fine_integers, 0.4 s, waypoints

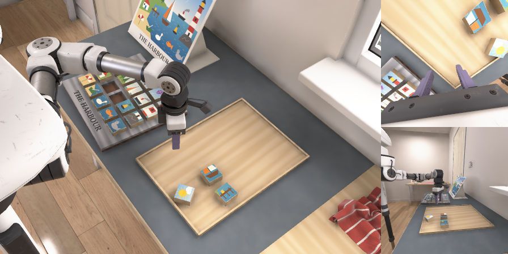R 598 -23 79, 0 0 -100, -62 -79 0, 55. Base. Camera 100 -552 982, 47 44 -76, 71 -71 3
59805,-2304,7927,29673,-10237,-34,5501,0,0,0

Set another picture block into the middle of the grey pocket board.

60827,-14604,6313,31101,-4053,-3,5501,2,-1,0
